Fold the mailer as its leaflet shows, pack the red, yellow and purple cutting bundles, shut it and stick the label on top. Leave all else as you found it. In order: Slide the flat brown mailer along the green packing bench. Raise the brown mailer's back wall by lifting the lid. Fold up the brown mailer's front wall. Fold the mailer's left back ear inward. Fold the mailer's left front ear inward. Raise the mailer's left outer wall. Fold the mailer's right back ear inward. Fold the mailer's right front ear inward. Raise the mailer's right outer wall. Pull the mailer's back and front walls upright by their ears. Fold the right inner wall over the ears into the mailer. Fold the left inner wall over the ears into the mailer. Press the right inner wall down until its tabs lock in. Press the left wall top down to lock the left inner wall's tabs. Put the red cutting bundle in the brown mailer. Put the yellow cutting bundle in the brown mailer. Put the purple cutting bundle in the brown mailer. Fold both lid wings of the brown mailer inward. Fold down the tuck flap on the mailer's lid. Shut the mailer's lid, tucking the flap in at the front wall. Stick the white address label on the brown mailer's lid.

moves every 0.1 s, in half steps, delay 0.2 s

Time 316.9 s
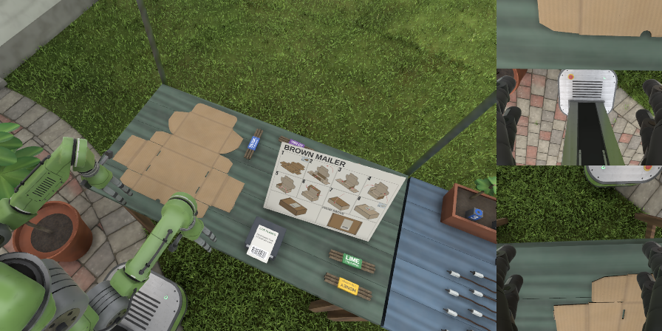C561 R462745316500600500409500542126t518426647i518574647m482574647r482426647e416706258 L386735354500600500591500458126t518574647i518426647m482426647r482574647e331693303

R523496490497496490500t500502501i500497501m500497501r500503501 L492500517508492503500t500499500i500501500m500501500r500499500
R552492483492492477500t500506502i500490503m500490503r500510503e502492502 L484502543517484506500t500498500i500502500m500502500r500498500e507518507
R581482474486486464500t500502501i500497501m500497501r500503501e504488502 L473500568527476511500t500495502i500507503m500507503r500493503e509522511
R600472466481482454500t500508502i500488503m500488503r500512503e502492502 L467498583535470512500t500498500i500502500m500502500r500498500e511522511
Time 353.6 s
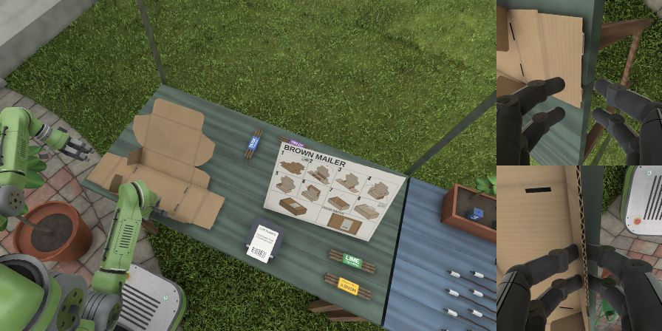C561 R419753344486596522458514410000t518495644i518507645m482511644r482498644e414699254 L343755400555583493422555531030t518523647i518477647m482477647r482523647e320708329

R521464494507500527500m500472485r500536469e501498508 L506500497496500496500
R511478495504498517500 L523502488491502487500
L538506480486504478500
R500500496500500502500 L546508479485504474500
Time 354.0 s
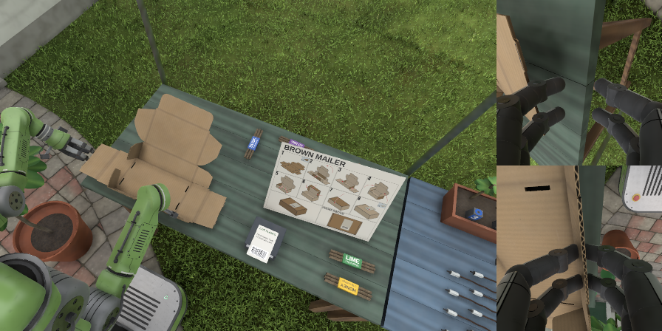C561 R423746343469591527456511411000t518495644i518507645m482511644r482498643e414698255 L345755400559580491425559530029t518523647i518477647m482477647r482523647e320708329

R494506497498500496500 L540508482486504476500
R486524501498500484500 L523504490
R476538501497500472500 L507500495498500496500i500499500
R474542501498500466500
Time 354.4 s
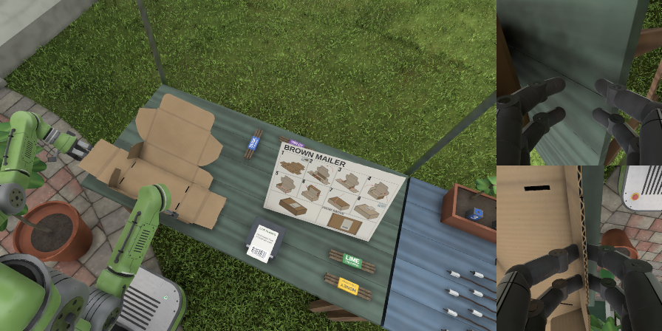C561 R422748343474593525457512411000t518495644i518507645m482511644r482498643e414699254 L353757396570569482435572526029t518523647i518478647m482477647r482523647e320708332

R478536500499500470500 L507490493500502502500
R488520501500500484500 L526470483497506508500
L541452474496508516500
L549446469498508520500
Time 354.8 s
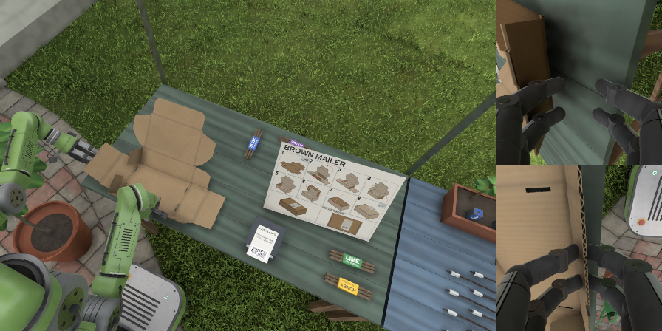C561 R418756344492597524459519411000t518495644i518507645m482511644r482498643e414702252 L355754395568570480434571526029t518523647i518478646m482477647r482523647e321707331

R502500496 L555448470503506524500
L557452472509504529500
L559460474511502531500i500498500
L561468474513500533500i500499500
